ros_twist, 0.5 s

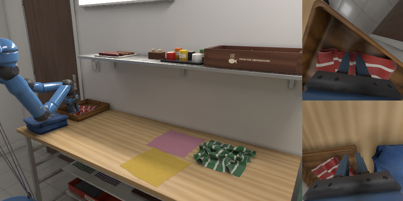R 579 -108 88, 18 -2 -98, -98 4 -18, 24. L 689 88 22, 0 0 -100, 92 38 0, 22. Base. Camera -595 -1553 724, 80 52 -30, 54 -84 -2

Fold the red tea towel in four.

right_twist: {linear: {x: 0.000, y: 0.000, z: 0.000}, angular: {x: 0.00, y: 0.00, z: 0.00}}
right_gripper: {position: 0.024}
left_twist: {linear: {x: -0.001, y: 0.001, z: 0.000}, angular: {x: 0.00, y: 0.01, z: -0.01}}
left_gripper: {position: 0.016}
cmd_vel: {linear: {x: 0.000, y: 0.000}, angular: {z: 0.000}}
